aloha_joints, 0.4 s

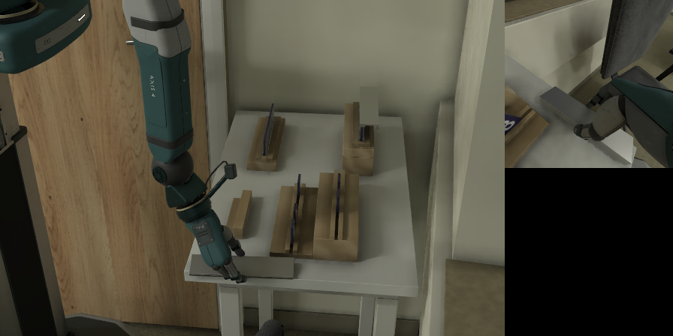R joints 17 79 102 -30 66, 537 -111 15, 33 47 -82, 33 -87 -37, 23, tips 16 20 124, 15 72 125, 6 43 69. Torso joints 861. Camera 863 -1126 884, -24 82 -52, 96 27 -2
[0.304, 1.370, 1.779, -0.516, 1.158, 0.24, 0.016, 0.020, 0.124, 0.015, 0.072, 0.125, 0.006, 0.043, 0.069, 0.861]

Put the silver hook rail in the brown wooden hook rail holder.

[0.300, 1.331, 1.816, -0.514, 1.160, 0.09, 0.017, 0.038, 0.120, 0.017, 0.053, 0.121, 0.006, 0.044, 0.064, 0.861]
